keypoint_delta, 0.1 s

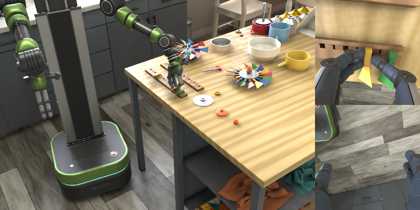R -480 765 1156, 0 100 0, 35 0 -94, 126, tips 0 -75 146, 12 74 147, -12 74 147. L 38 974 1583, -2 100 3, 54 4 -84, 10, tips 0 14 146, 12 -12 147, -12 -13 147. Base. Camera 1810, -3 56 82, 100 6 0

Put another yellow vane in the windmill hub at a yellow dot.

R500500500 L500500500494500509505501492t500499499i500503500m500504500 B500500500
